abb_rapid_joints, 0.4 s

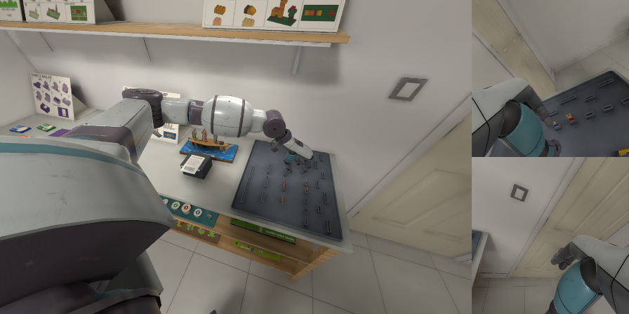R joints 109 56 -51 119 -108 102 -127, 648 -246 497, 0 0 -100, 100 0 0, 119, tips 21 -14 152, 30 130 154, 6 130 155. L joints 90 64 -81 110 82 -41 -6, 681 221 116, 3 -8 -100, -65 75 -9, 14, tips 21 -34 153, 23 -83 155, 8 -55 93. Torso joints 475. Base. Head 48 44. Camera 174 61 641, 49 53 -69, 74 -68 0
T_ROB_R: MoveAbsJ [108.8,56.2,-51.0,118.8,-108.2,102.3,-127.0], vmax, fine, tool0;
T_ROB_R: g_MoveTo 119.0;
T_ROB_R: Set_thumb [21.3,-13.6,151.9];
T_ROB_R: Set_index [30.0,129.6,153.6];
T_ROB_R: Set_middle [5.7,130.3,154.5];
T_ROB_L: MoveAbsJ [90.4,64.3,-80.5,109.9,82.3,-41.0,-5.9], vmax, fine, tool0;
T_ROB_L: g_MoveTo 14.3;
T_ROB_L: Set_thumb [21.3,-34.1,153.4];
T_ROB_L: Set_index [22.8,-82.8,155.2];
T_ROB_L: Set_middle [8.1,-54.8,92.8];
Set_torso [475.2];
Set_base [0.0,0.0,0.0];
Set_head [47.5,44.0];

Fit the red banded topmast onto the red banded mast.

T_ROB_R: MoveAbsJ [108.8,56.1,-50.9,118.9,-108.1,102.3,-126.9], vmax, fine, tool0;
T_ROB_L: MoveAbsJ [89.3,57.3,-80.7,109.1,71.2,-41.7,6.4], vmax, fine, tool0;
T_ROB_L: g_MoveTo 14.4;
T_ROB_L: Set_thumb [21.4,-34.7,153.4];
T_ROB_L: Set_index [22.6,-82.5,155.2];
T_ROB_L: Set_middle [8.0,-54.8,92.9];
Set_base [0.1,0.1,0.0];
